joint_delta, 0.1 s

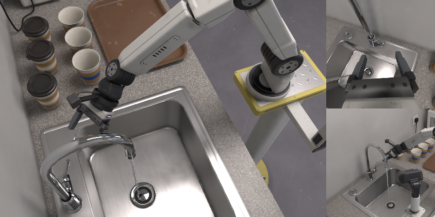R joints 7 27 105 88 26 -111, 683 14 197, 71 35 -61, 46 -89 2, 68. Camera 632 430 973, -19 -46 -87, -93 36 1

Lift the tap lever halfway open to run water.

R506485494397509607500
